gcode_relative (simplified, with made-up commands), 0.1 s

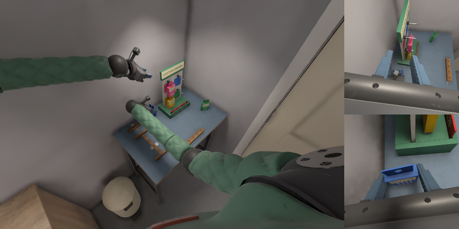R 906 -195 843, 33 -62 -71, -88 -47 0, 60. L 828 -177 1208, 44 -65 -61, -89 -37 -25, 36. Base. Head -23 49. Camera 140 -29 1693, 60 -25 -76, -39 -92 0

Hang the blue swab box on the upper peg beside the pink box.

T1 G91 G1 X0.0 Y0.0 Z0.0 A0.0 B0.0 C0.0 S58.4
